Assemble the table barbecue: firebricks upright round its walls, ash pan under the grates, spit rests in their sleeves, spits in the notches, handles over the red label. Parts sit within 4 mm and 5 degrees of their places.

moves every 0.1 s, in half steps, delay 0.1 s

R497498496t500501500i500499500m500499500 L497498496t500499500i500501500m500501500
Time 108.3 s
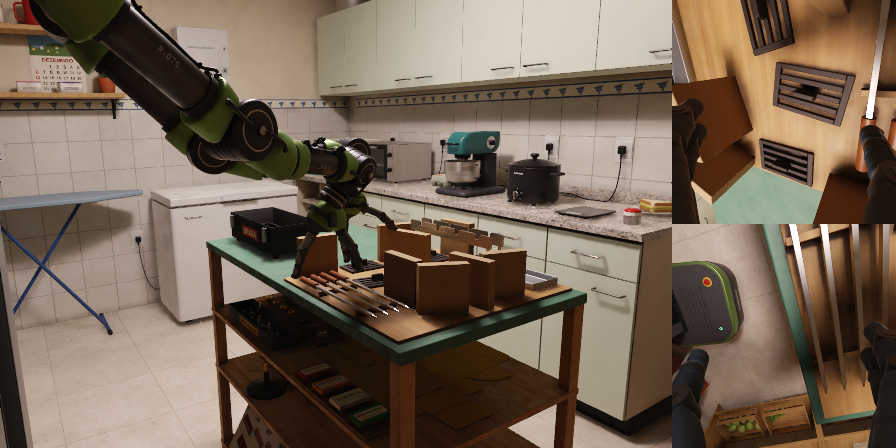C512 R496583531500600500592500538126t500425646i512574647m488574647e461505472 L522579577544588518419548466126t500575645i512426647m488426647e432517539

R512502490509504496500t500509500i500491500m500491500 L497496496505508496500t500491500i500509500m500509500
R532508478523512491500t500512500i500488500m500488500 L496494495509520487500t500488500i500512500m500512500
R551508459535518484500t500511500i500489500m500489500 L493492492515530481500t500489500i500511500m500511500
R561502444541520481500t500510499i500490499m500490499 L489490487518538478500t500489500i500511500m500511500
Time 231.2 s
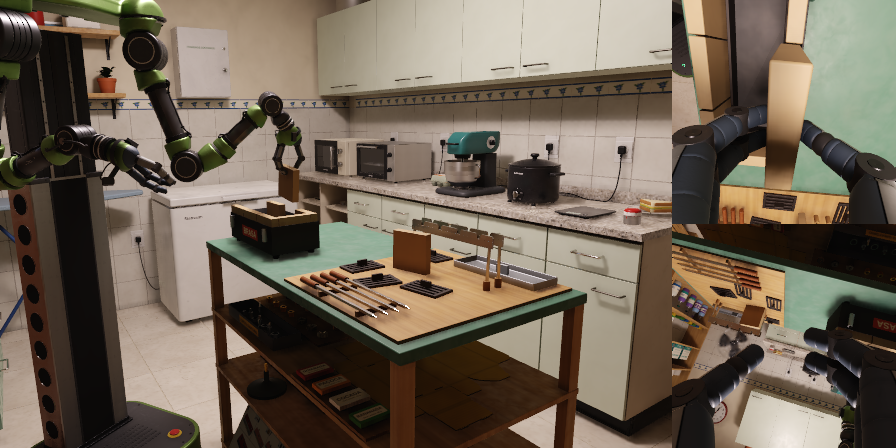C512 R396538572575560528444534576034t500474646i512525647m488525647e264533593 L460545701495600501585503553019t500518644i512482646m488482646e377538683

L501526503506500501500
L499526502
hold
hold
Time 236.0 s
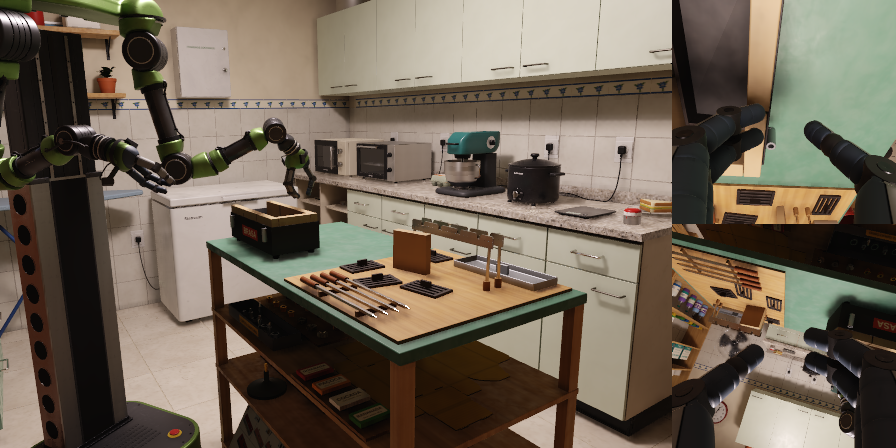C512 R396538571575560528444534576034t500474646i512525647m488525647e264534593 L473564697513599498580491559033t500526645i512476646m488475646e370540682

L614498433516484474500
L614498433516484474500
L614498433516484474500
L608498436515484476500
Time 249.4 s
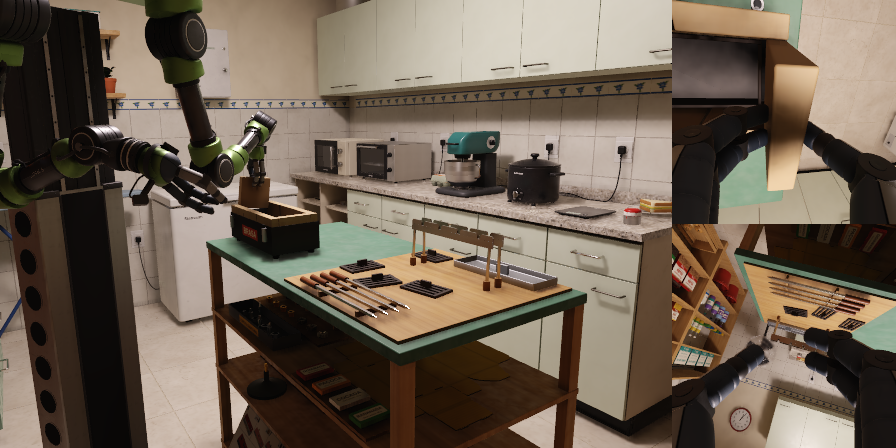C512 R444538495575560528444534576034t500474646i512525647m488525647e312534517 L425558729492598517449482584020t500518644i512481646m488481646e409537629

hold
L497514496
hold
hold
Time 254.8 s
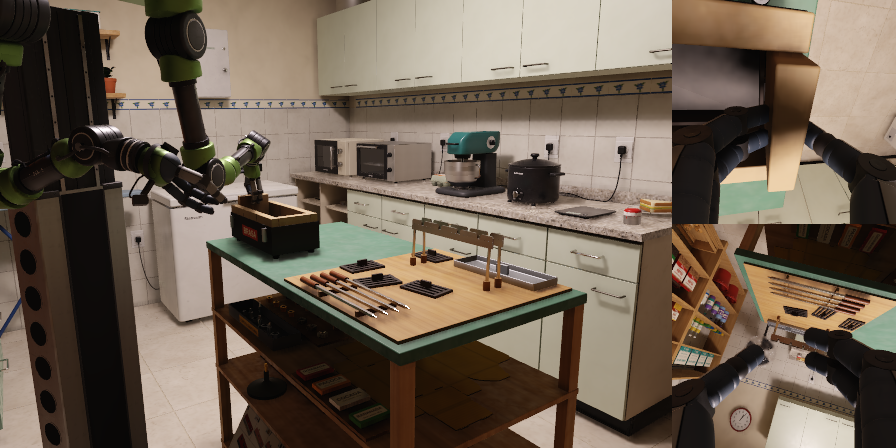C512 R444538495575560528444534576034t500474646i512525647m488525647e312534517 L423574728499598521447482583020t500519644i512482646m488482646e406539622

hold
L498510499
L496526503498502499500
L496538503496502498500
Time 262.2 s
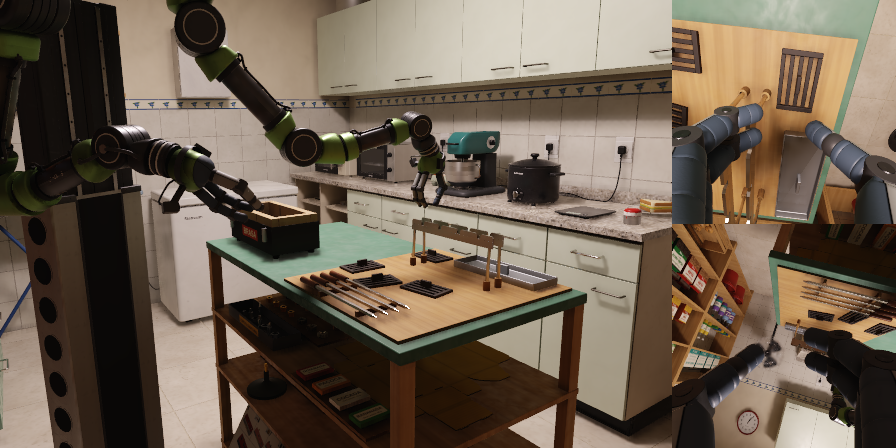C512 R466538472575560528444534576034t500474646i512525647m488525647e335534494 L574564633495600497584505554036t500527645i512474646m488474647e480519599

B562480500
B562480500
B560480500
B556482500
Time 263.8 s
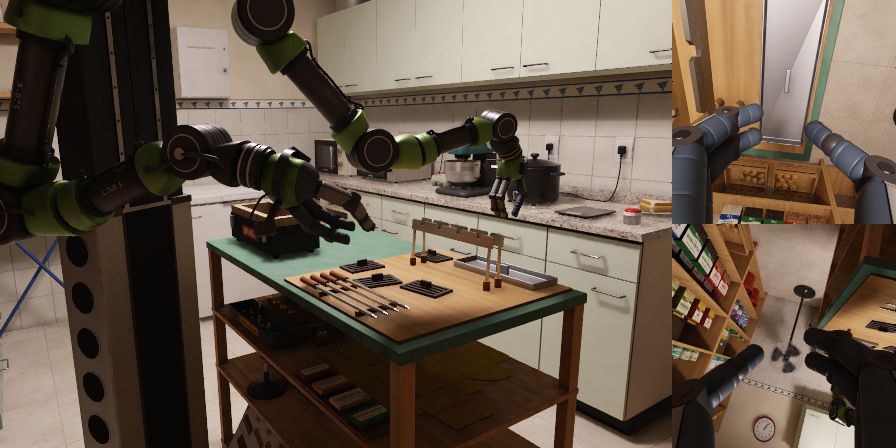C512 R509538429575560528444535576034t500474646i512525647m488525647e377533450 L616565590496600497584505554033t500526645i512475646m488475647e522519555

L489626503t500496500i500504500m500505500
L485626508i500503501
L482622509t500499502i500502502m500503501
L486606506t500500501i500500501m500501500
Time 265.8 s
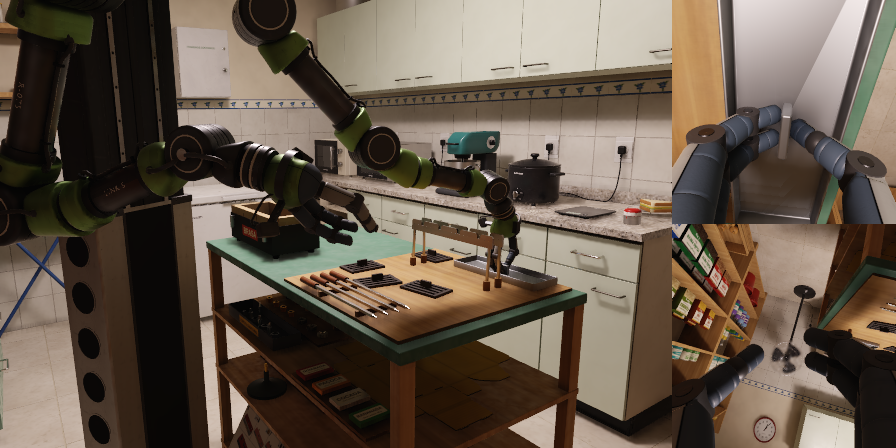C512 R510538428575560528444534576034t500474646i512525647m488525647e378533450 L614603591496600498584505554005t500513646i512490647m488490647e524518557

Lt500490495i500508496m500508496
Lt500479489i500515492m500516491
Lt500473484i500520489m500521488
hold
hold
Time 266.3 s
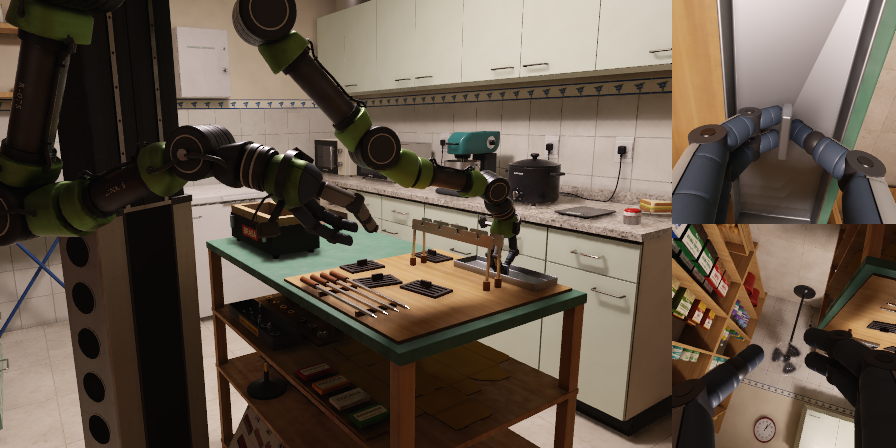C512 R510538428575560528444534576034t500474646i512525647m488525647e378533450 L614603591496600498584505554002t500511644i512492646m488492646e524518557

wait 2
L498492499
L498480499
L498462499
L498428499
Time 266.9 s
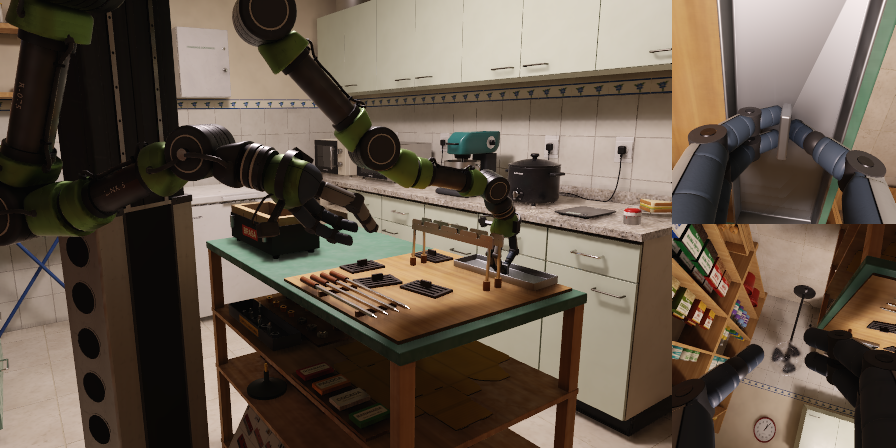C512 R510538428575560528444534576034t500474646i512525647m488525647e378533450 L614602591496600498584505554002t500510644i512492646m488492646e524518557

L496398498
L496374500
L496362500
L496360500
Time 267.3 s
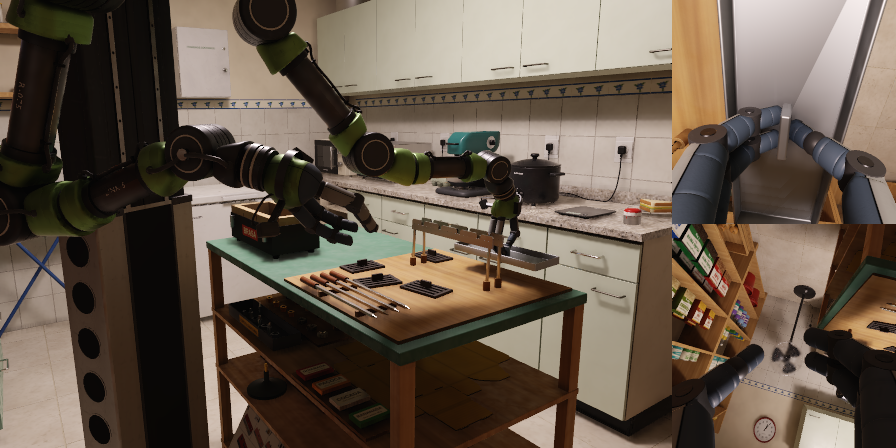C512 R510538428575560528444534576034t500474646i512525647m488525647e378533450 L614587591496600498584504554002t500510644i512492646m488492646e520521555

L495362497
L479376489
L456394477
L423432462
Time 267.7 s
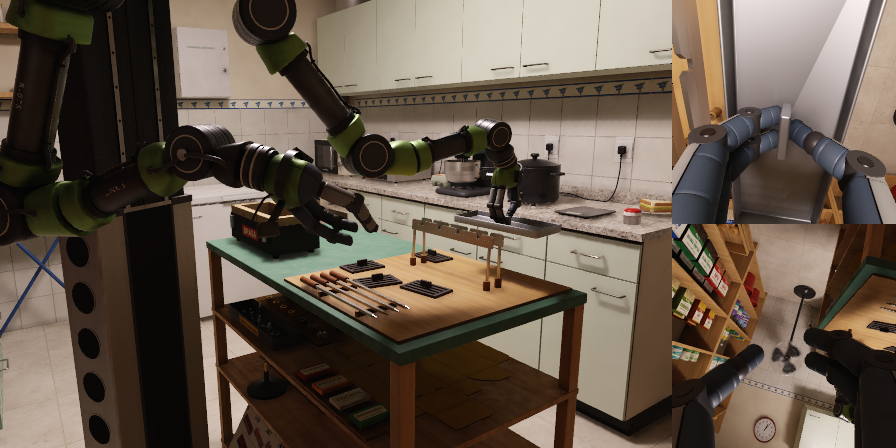C512 R510538428575560528444534576034t500474646i512525647m488525647e378533450 L613567591496600498584504554002t500510644i512492646m488492646e519522555

L394466447t500476486m500521489
L377492438
L368504433
L366510432
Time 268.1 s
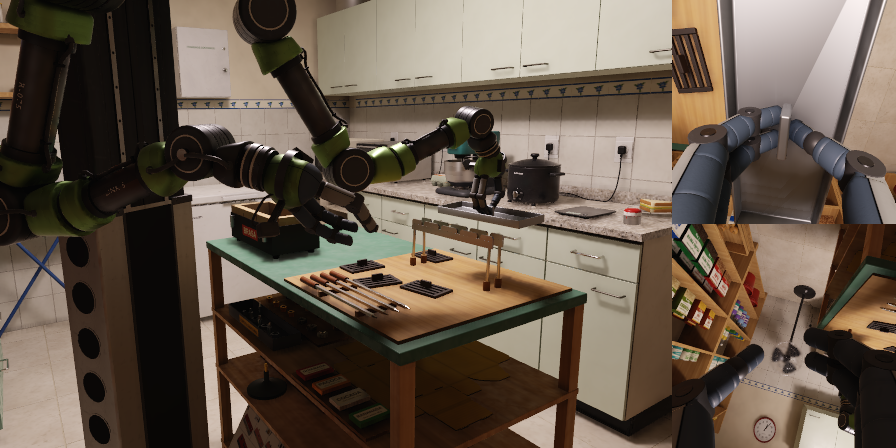C512 R510538428575560528444534576034t500474646i512525647m488525647e378533450 L598562583497600498584504554002t500510644i512492646m488492646e508530551

L365512434
L365512434
L370510437
L405506453499502502500
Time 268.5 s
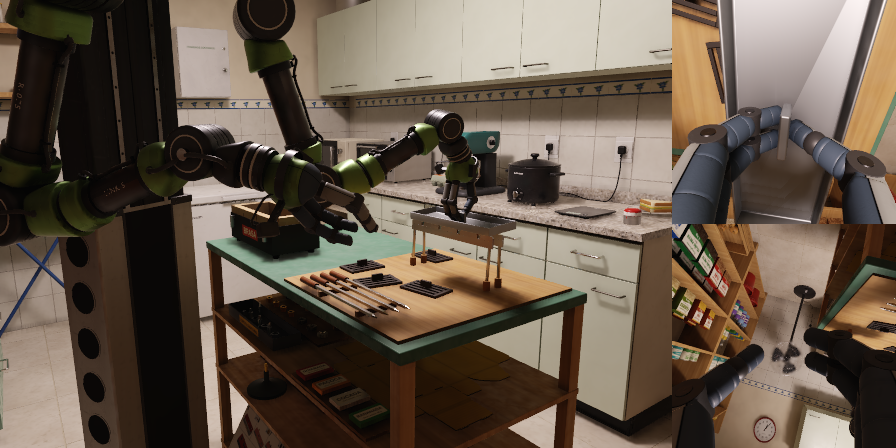C512 R510538428575560528444534576034t500474646i512525647m488525647e378534450 L577564573497600498584504554002t500510644i512492646m488492646e489538544

L442504472
hold
L493500496
hold
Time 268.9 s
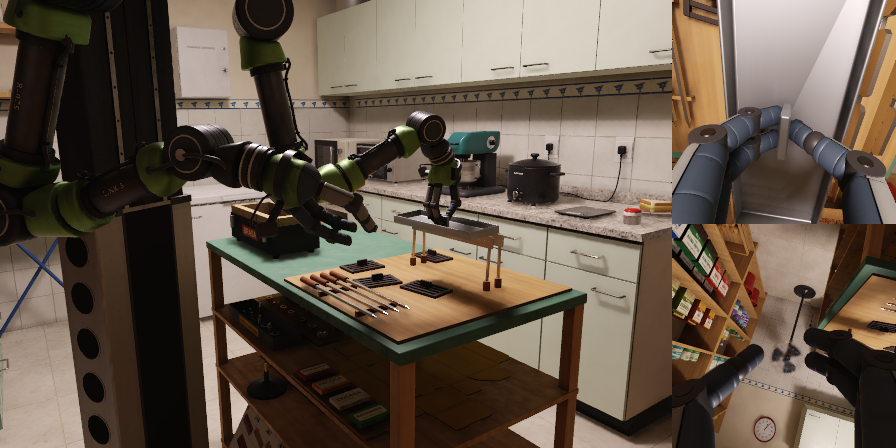C512 R509538428575560528444534576034t500474646i512525647m488525647e378534450 L568564569496600498585505553002t500510644i512492646m488492646e478540540

hold
hold
hold
L494496499
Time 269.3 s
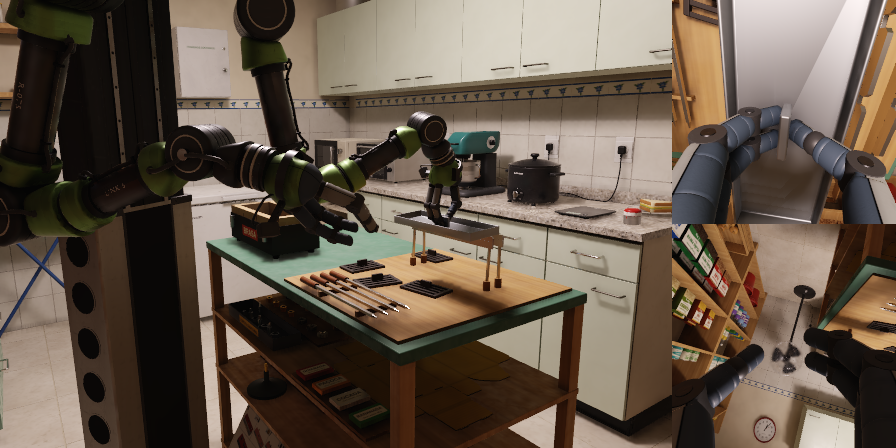C512 R510538428575560528444534576034t500474646i512525647m488525647e378534450 L568565569496600498585505553002t500510644i512492646m488492646e478540540

L494496499
hold
hold
hold
B498500500
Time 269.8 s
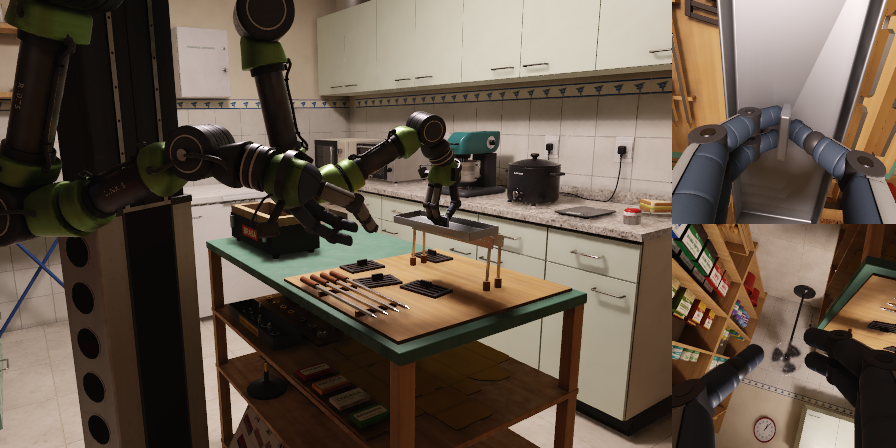C512 R510538428575560528444534576034t500474646i512525647m488525647e378534450 L568565569496600498585505553002t500510644i512492646m488492646e478540540

B494502500
B488504500
B482506500
B475508500
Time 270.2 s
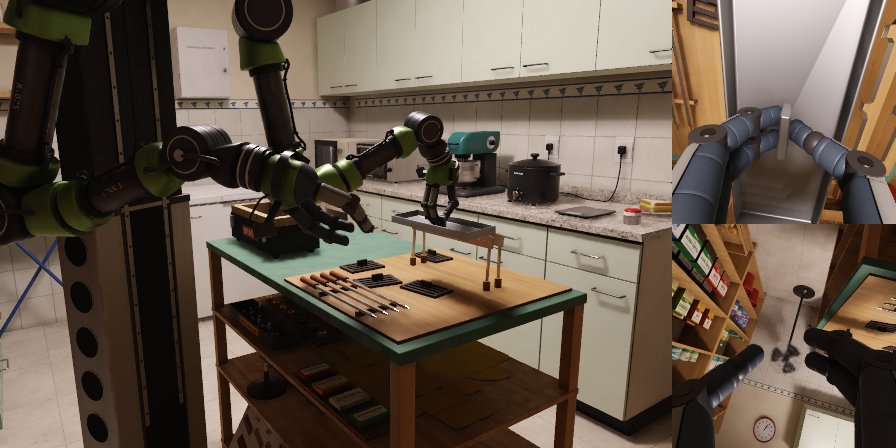C512 R508539430575560528444534576034t500474646i512525647m488525647e376533451 L566565570495600498585505553002t500510644i512492646m488492646e476540542

B469510500
B463512500
B458513500
B453515500
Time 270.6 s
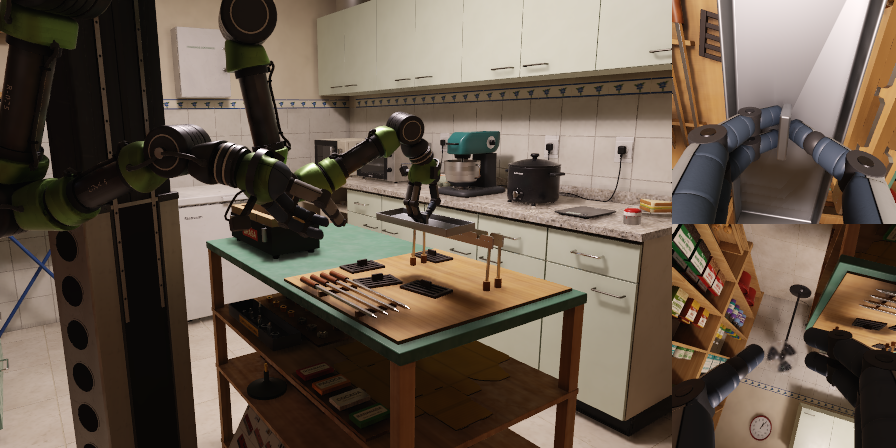C512 R497538440575560528444534576034t500474646i512525647m488525647e367533461 L555565581496600498585505553002t500510644i512492646m488492646e467541551

B448516500
Lt500477487i500520489 B443518500
B439519500
B436521500
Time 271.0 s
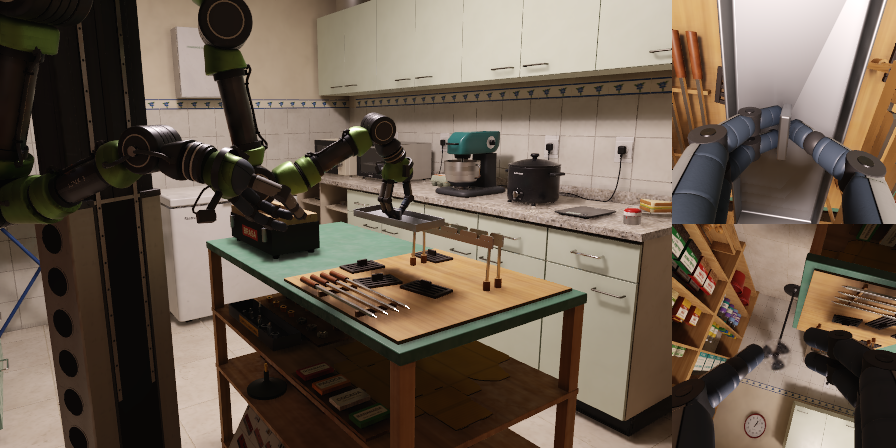C512 R481539456575560528444534576034t500474646i512525647m488525647e351533476 L539565597496600498585505553002t500510644i512492646m488492646e451541566

B433522500
B431523500
B429523500
B428523500
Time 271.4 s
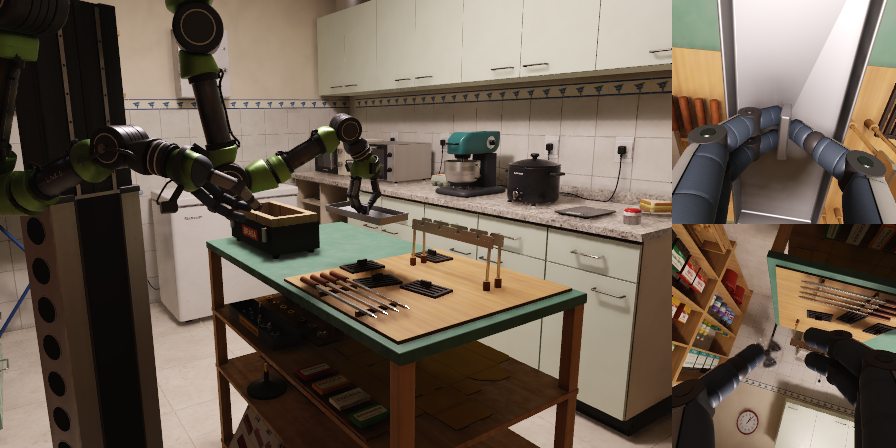C512 R460538478575560528444534576034t500474646i512525647m488525647e331533497 L518565618496600498585505553002t500510644i512492646m488492646e431540587

B427523500
B426523500
B427523500
B428523500
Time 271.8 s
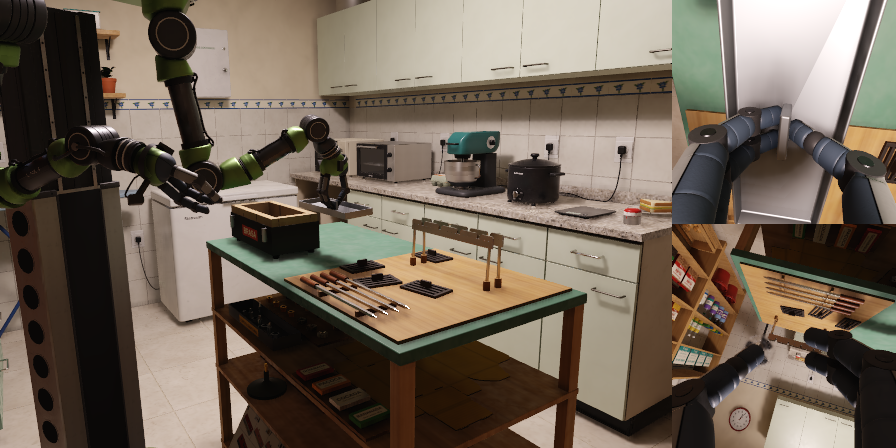C512 R438538500575560528444534576034t500474646i512525647m488525647e309534519 L496565641496600498585505553002t500510644i512492646m488492646e409540610

B430523500
B431522499
B434521499
B438520500
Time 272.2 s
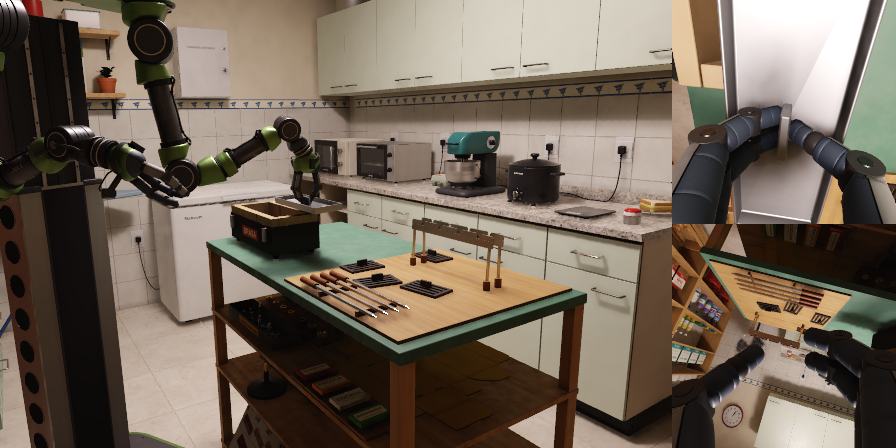C512 R416538522575560528445534576034t500474646i512525647m488525647e288534541 L475565662496600497585505553002t500510644i512492646m488492646e387540631

B442519500
B446518500
B450516500
B455514500
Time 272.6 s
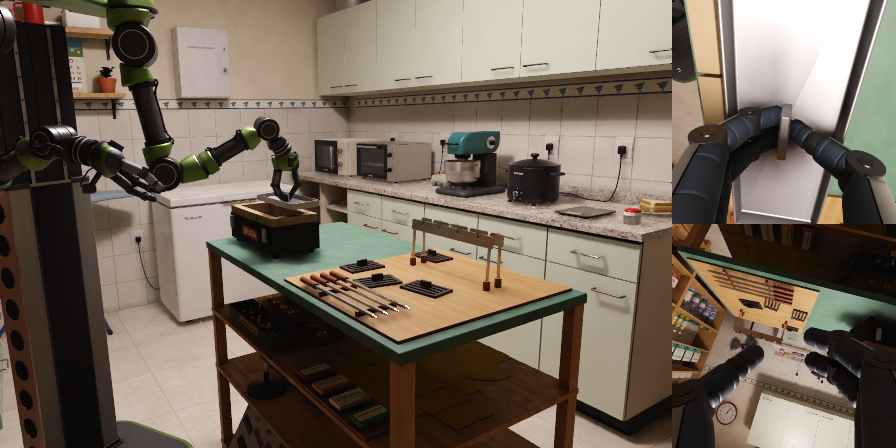C512 R399538540575560528445534576034t500474646i512525647m488525647e269534560 L457565680496600497585505553002t500510644i512492646m488492646e369540650

B460512500
B466511500
B472509500
B478507500
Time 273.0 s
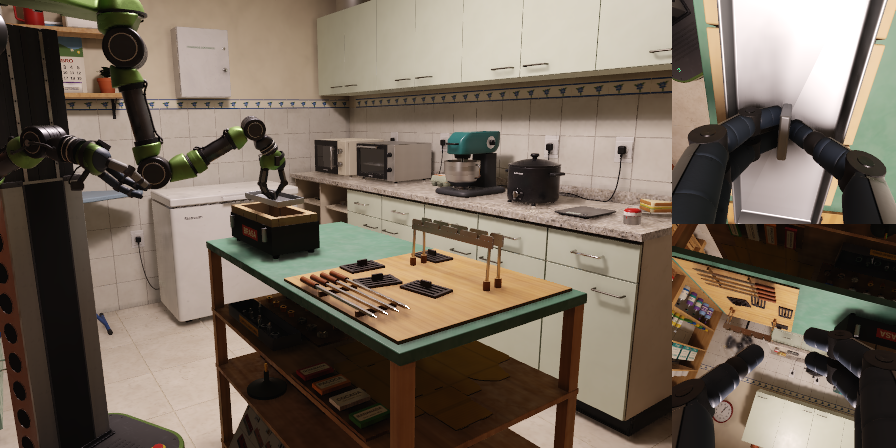C512 R387538552575560528445535576034t500474646i512525647m488525647e257534572 L445564692496600497585505553002t500510644i512492646m488492646e357540662

B485505500
B491503500
hold
hold
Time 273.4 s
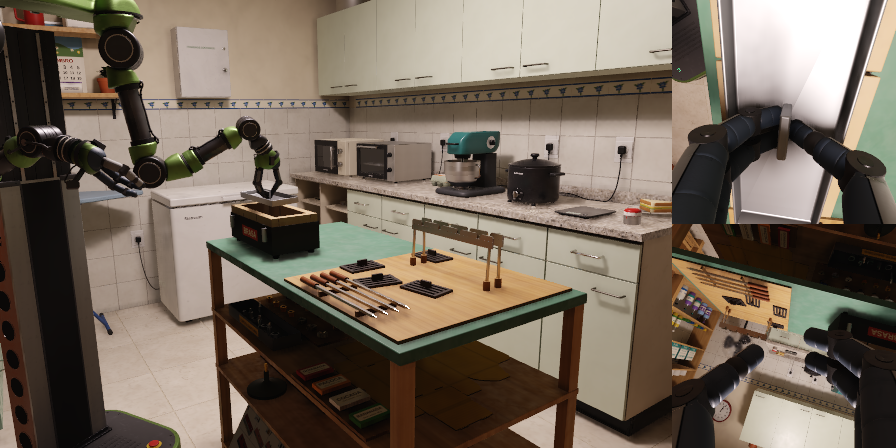C512 R383538556575560528445535576034t500474646i512525647m488525647e252534578 L441565697496600497585505553002t500510644i512492646m488492646e352540668

hold
hold
hold
hold
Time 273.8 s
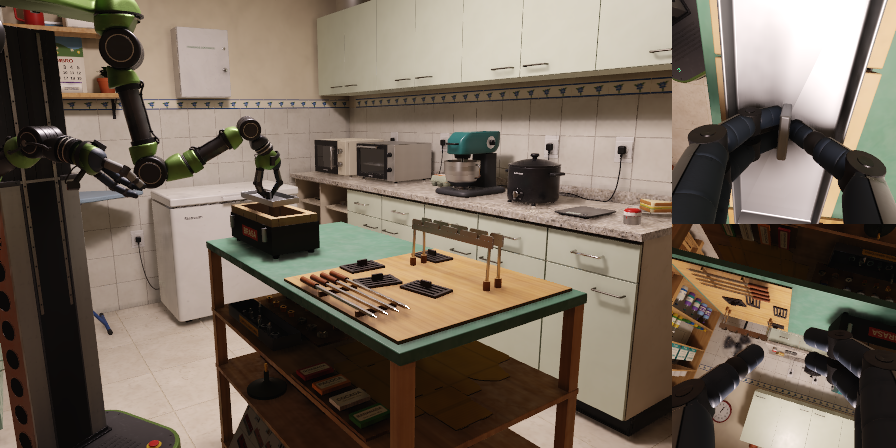C512 R383539555575560528444534576034t500474646i512525647m488525647e252534578 L442565696496600498585505553002t500510644i512492646m488492646e352540668

L506520497501498498500
L517546489504498497500
L518574487504498497500
L510592489
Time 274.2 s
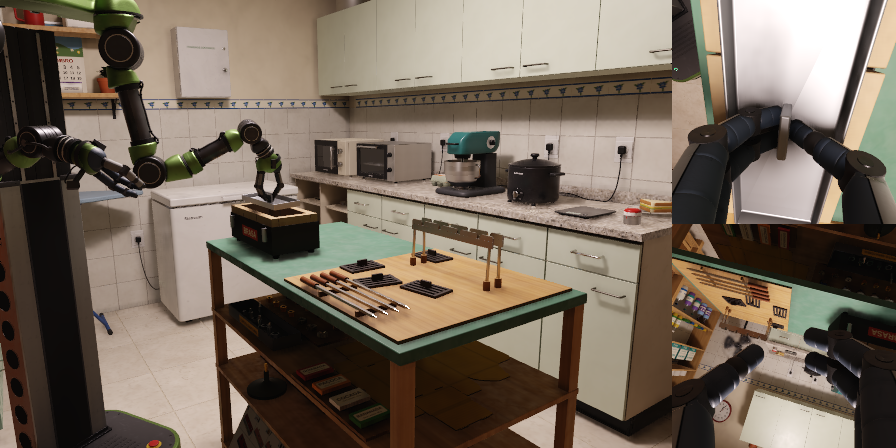C512 R383538556575560528445534576034t500474646i512525647m488525647e252534578 L443569695496600498584504553002t500510644i512492646m488492646e351541668

L502602496
L496600498501500498500
L496572500
L496540500
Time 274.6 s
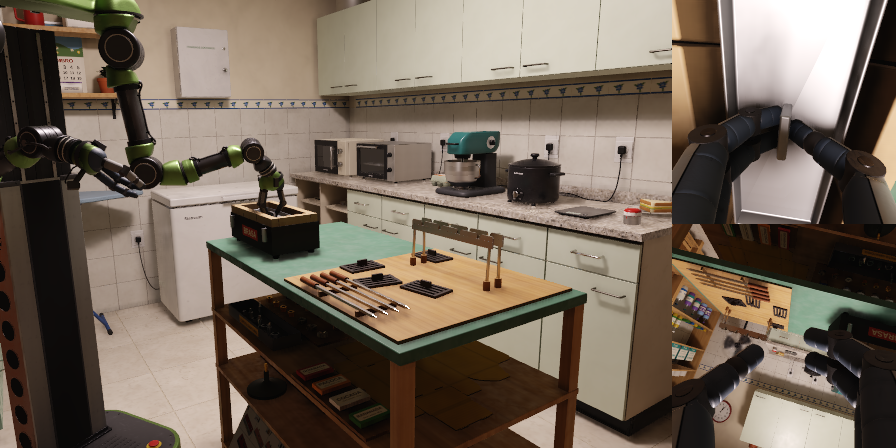C512 R383538556575560528445534576034t500474646i512525647m488525647e252534578 L444585695497600499584503554002t500510644i512492646m488492646e348541667

hold
hold
hold
hold
hold
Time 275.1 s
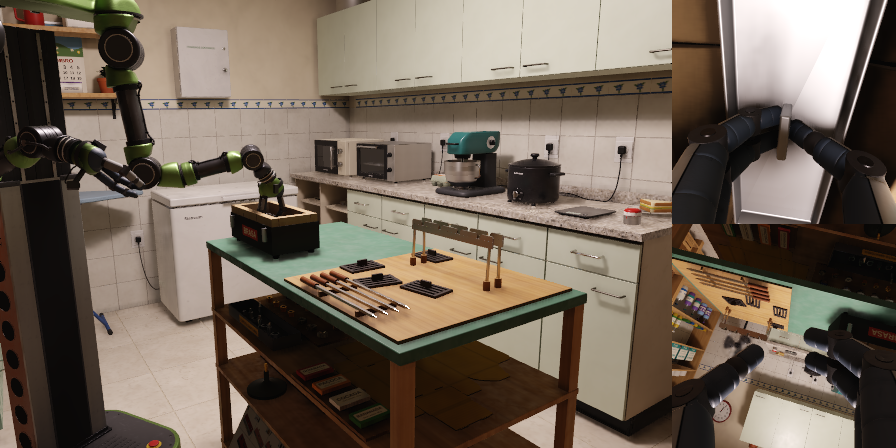C512 R383538556575560528445534576034t500474646i512525647m488525647e252534578 L444588695497600499584503554002t500510644i512492646m488492646e347541666

hold
L499496502
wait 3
L498496499t500477488i500521489m500522488
hold
hold
L496510500
L496522500
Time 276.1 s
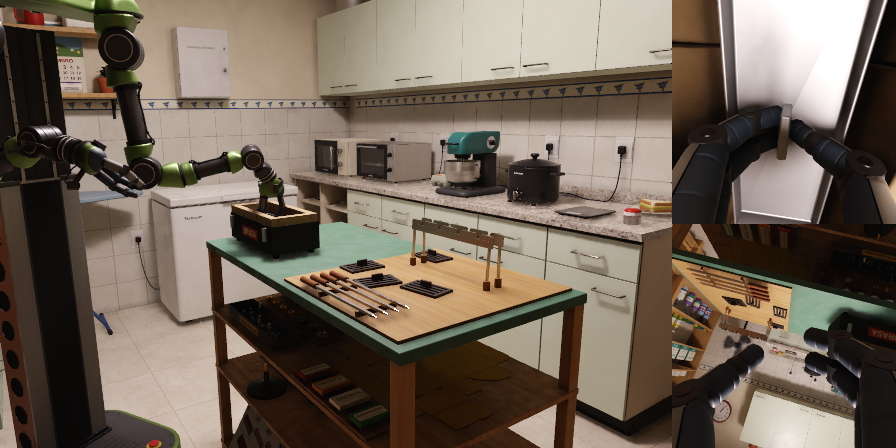C512 R383538556575560528445534576034t500474646i512525647m488525647e252534578 L444588695497600499584503554002t500510644i512492646m488492646e347541666

L496534500
L496536500
L496536500
L496536500
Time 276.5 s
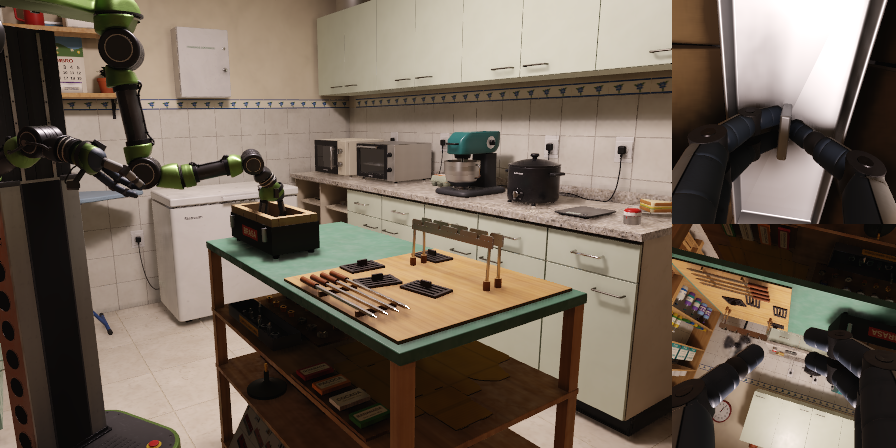C512 R383538556575560528445534576034t500474646i512525647m488525647e252534578 L444593695497600499584503554002t500511644i512492646m488492646e347541666

L496534500501500498500
L496532500
L498522499
hold
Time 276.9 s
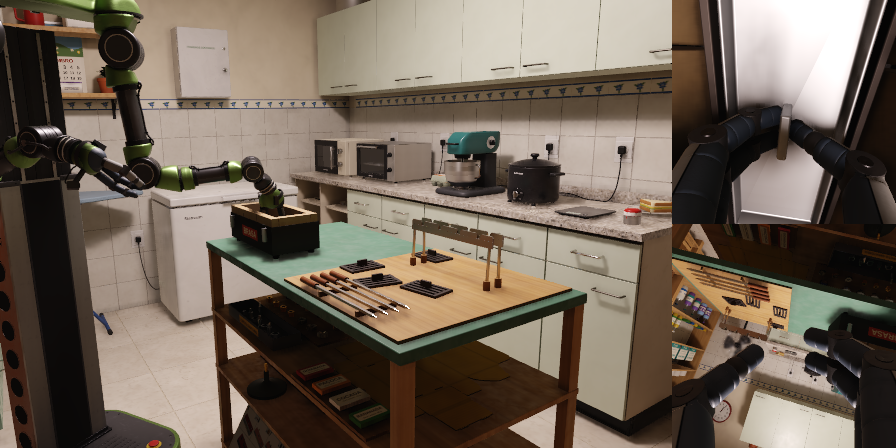C512 R383538556575560528445534576034t500474646i512525647m488525647e252534578 L444599695497600500584503554002t500511644i512492646m488492646e346541666

L498502499
hold
hold
hold
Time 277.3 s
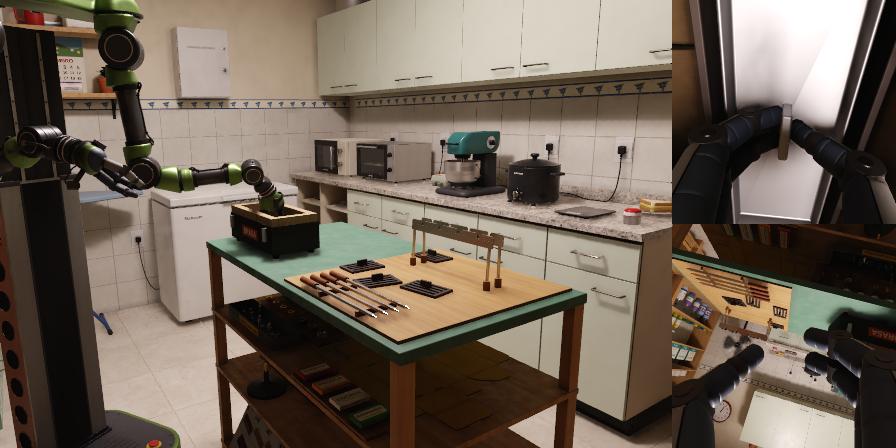C512 R383538556575560528445534576034t500474646i512525647m488525647e252534578 L444601695497600500584502554002t500511644i512492646m488492646e346541666

hold
hold
hold
L497498501
L496498503
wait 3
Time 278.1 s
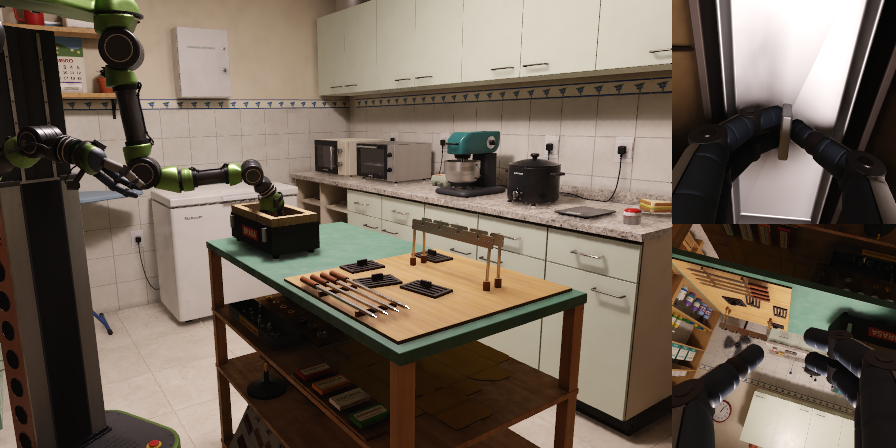C512 R383538556575560528445534576034t500474646i512525647m488525647e252534578 L444601695497600500584502554002t500511644i512492646m488492646e346541666

L497498501t500482492i500516492m500516492
Lt500494498i500506498m500506498
Lt500501500i500499500m500499500
Lt500502500i500498500m500498500
L500500500i500498500m500498500
hold
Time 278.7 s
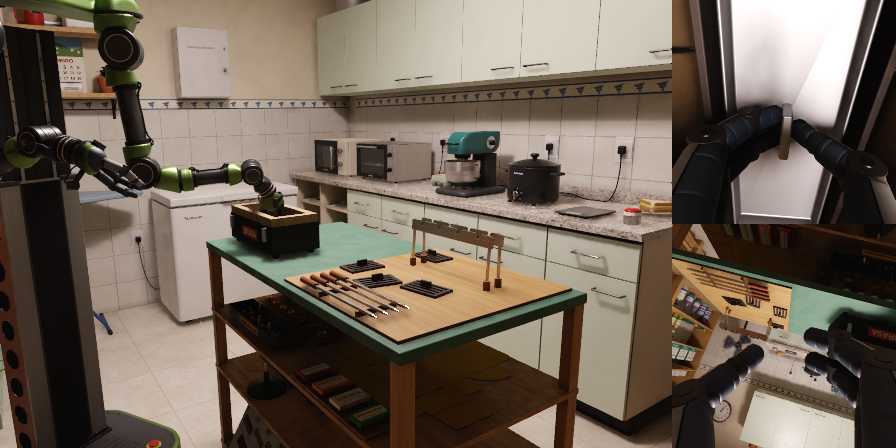C512 R383538556575560528445534576034t500474646i512525647m488525647e252534578 L444601695498600500584502554007t500514645i512490646m488490646e346541666

hold
hold
L498496499
L497482501
L497462501
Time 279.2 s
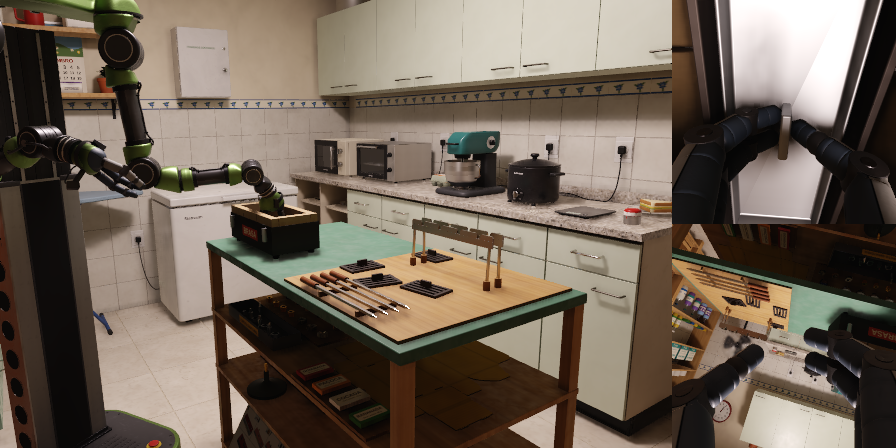C512 R383538556575560528445534576034t500474646i512525647m488525647e252534578 L444601695497600500584502554008t500514645i512489646m488489646e347541666

L497428501
L498398499
L498374499
L499366497i500498500m500497500
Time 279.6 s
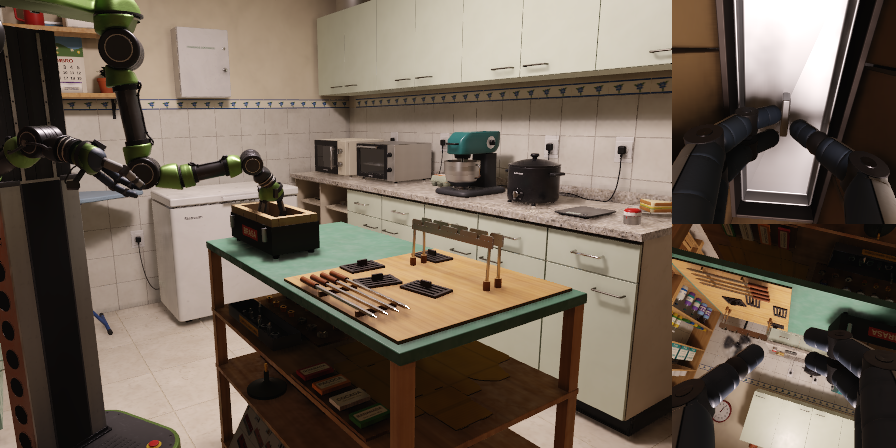C512 R383538556575560528445534576034t500474646i512525647m488525647e252534578 L444590695498600500584502554007t500513645i512489646m488489646e346541666

L506364497499498502500t500501500i500497500
L521372491
L557404478495492504500
L593442465495488506500t500501500
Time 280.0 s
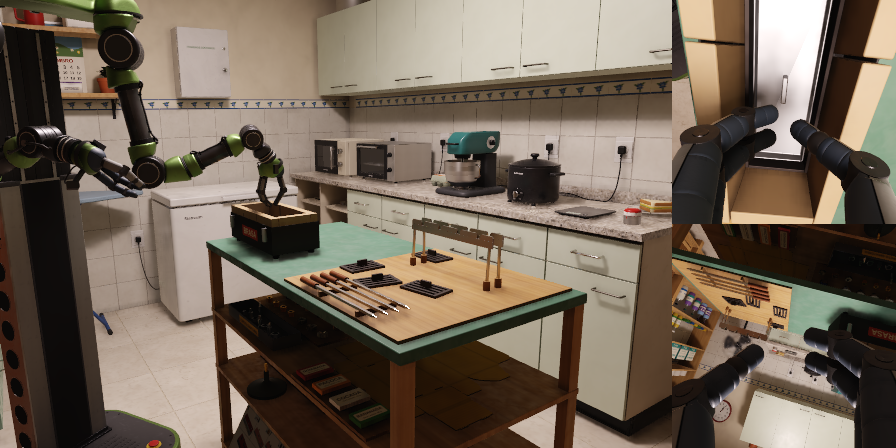C512 R383538556575560528445534576034t500474646i512525647m488525647e252534578 L446569694498600500584502554011t500514645i512486646m488486646e351541667

L621474455494484508500
L635490449494482508500
L639494446492480507500
L631496448493482505500
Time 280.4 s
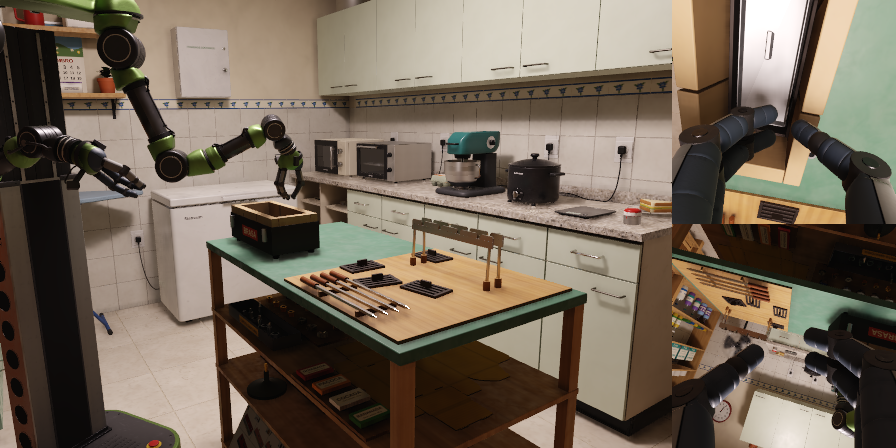C512 R383538556575560528445534576034t500474646i512525647m488525647e252534578 L464565688493600496579508561012t500515645i512486646m488486646e370536669

L593494460494486503500
L551494479
hold
hold
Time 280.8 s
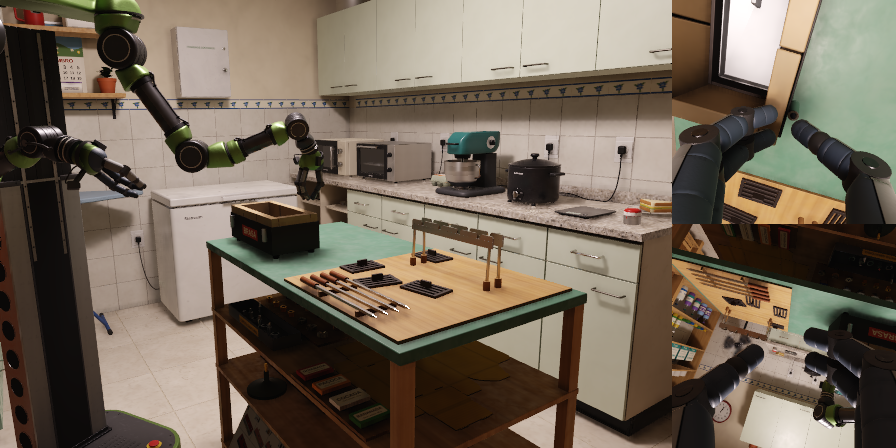C512 R383539556575560528444534576034t500474646i512525647m488525647e251533578 L479564682491599492574512566012t500515645i512486646m488486646e387528668

L496498498501500498500
hold
hold
hold
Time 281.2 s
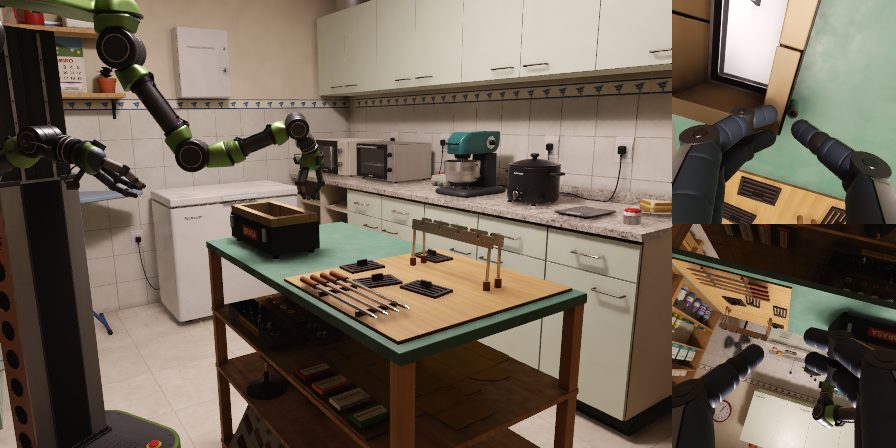C512 R383538556575560528445534576034t500474646i512525647m488525647e251533578 L479564681492599492574511566012t500515645i512486646m488486646e387528668

B503498500
L497498501 B509495500
B517491500
B523487500
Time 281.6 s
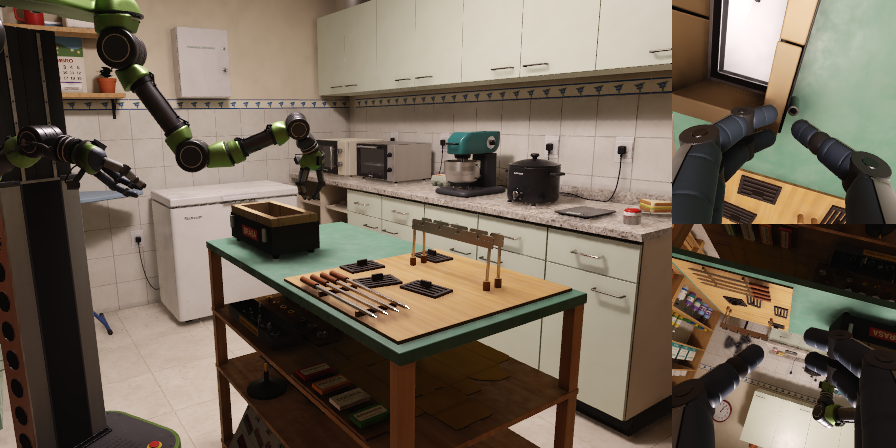C512 R384538554575560528445535576034t500474646i512525647m488525647e252534576 L480564680492599492574511566012t500515645i512486646m488486646e388528666

B530483501
B536480501
B541477501
B546474500
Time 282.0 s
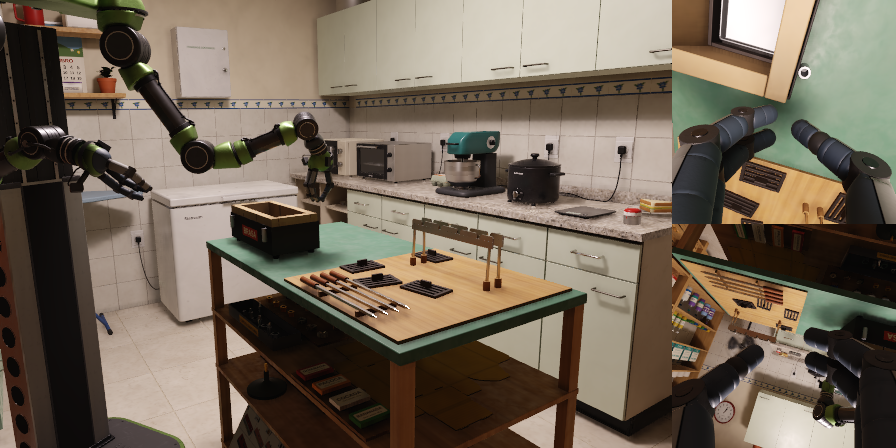C512 R393538541575560528444534576034t500474646i512525647m488525647e260534565 L488564667492599492574511567012t500515645i512486646m488486646e395528655

B551471501
B555468501
B558467501
B561465501
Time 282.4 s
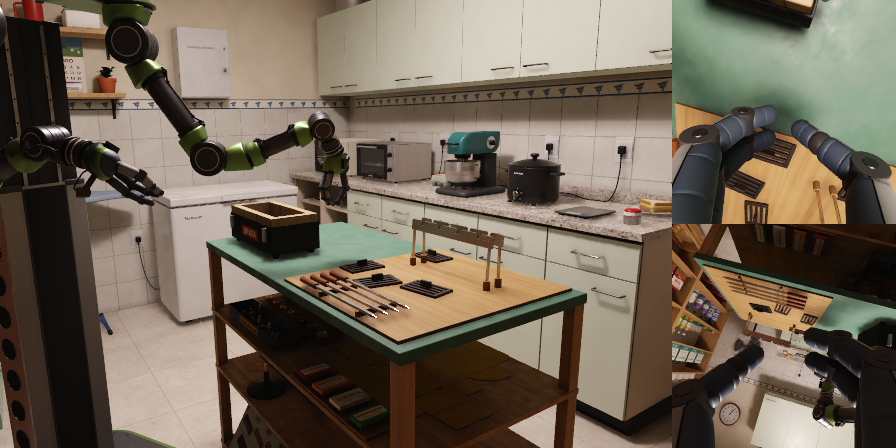C512 R406538521575560528444534576034t500474646i512525647m488525647e273534545 L501564647492599492574511567012t500515645i512486646m488486646e408528636

B564464501
B565463501
B565463501
B565463501
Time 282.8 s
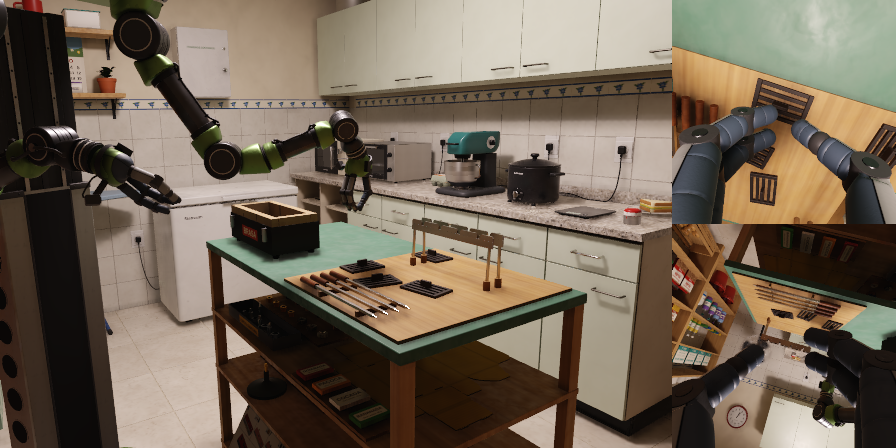C512 R423539495575560528444534575034t500474646i512525647m488525647e289534520 L518564622492599493573511567012t500515645i512486646m488486646e424528611

B564464501
B562465501
B560466501
B557468501
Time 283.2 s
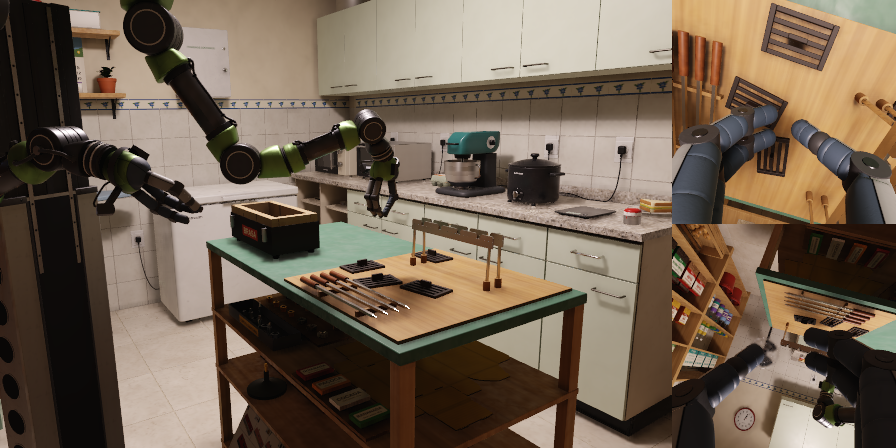C512 R440539470575560529444534575034t500474646i512525647m488525647e306533494 L534564597492599493573511567012t500515645i512486646m488486646e440528586

B553470500
B549472500
B544475501
B539478501
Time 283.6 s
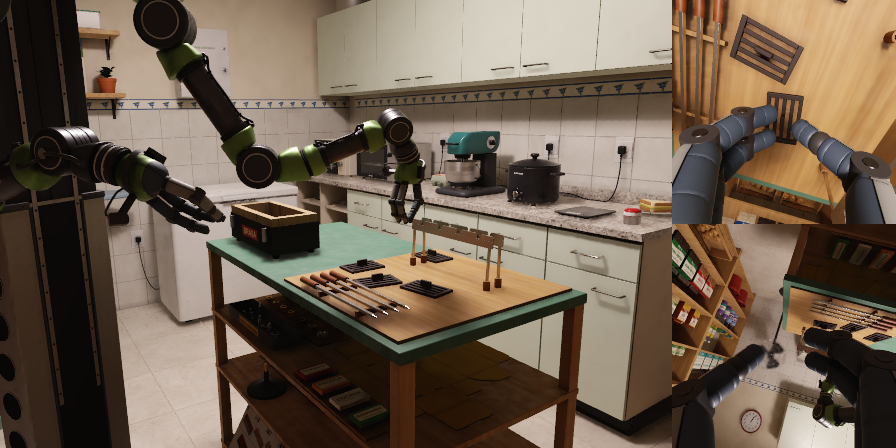C512 R454539449575560529444534575034t500474646i512525647m488525647e320533473 L548564576492599493573511567012t500515645i512486646m488486646e454528564

B532482500
B526485500
B520489501
B513493501
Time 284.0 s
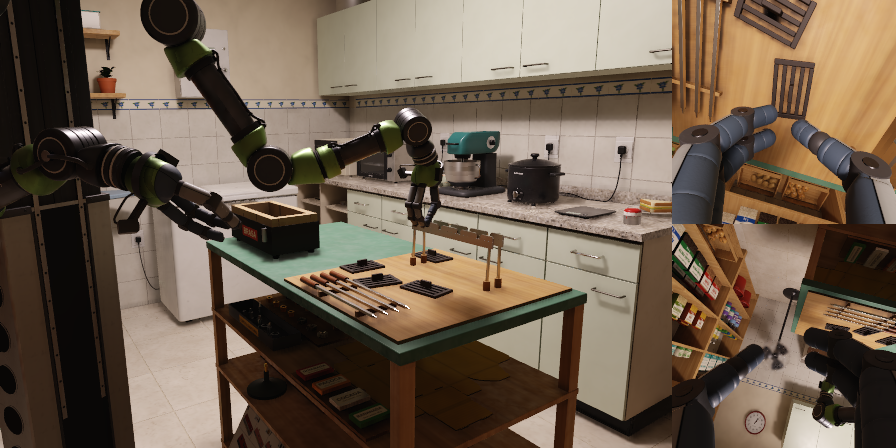C512 R462539437575560529443534575034t500474646i512525647m488525647e328533459 L556564564492599493573511567012t500515645i512486646m488486646e463528551

B506497500
hold
hold
hold
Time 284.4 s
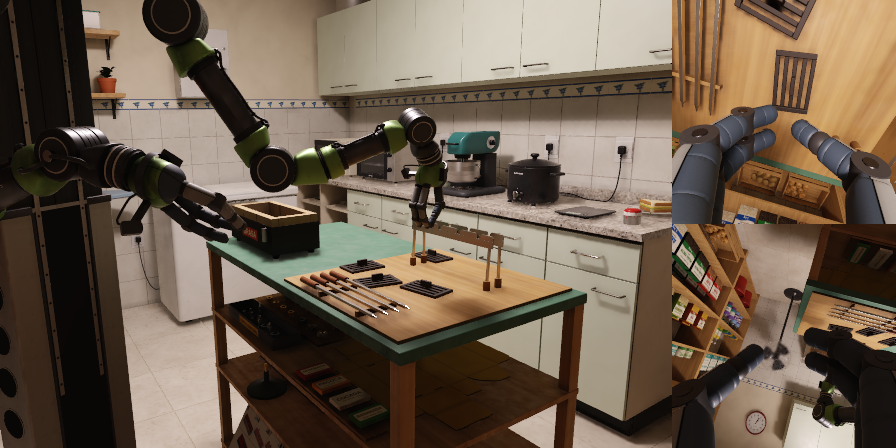C512 R463538435575560529443534575034t500474646i512525647m488525647e331533456 L557564563492599493573511567012t500515645i512486646m488486646e465528548

hold
hold
hold
hold
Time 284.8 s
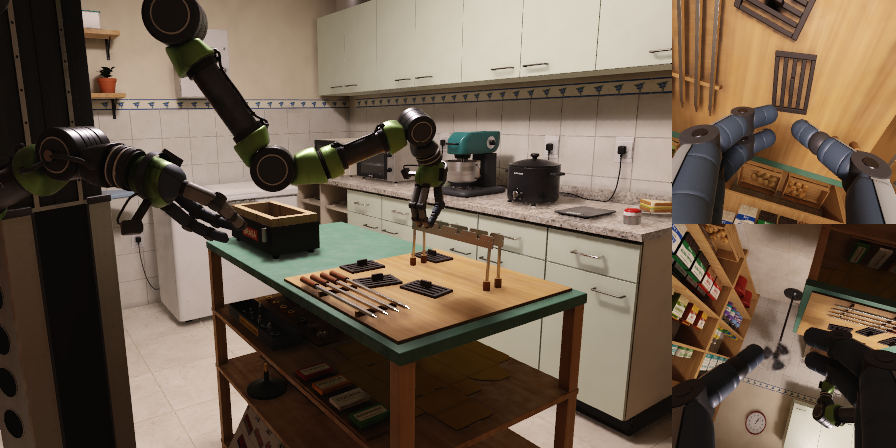C512 R463538436575560529444534575034t500474646i512525647m488525647e331534456 L558564563492599492573511567012t500515645i512486646m488486646e466528548

hold
hold
L496536498t500503500i500497500m500497500
L497576496
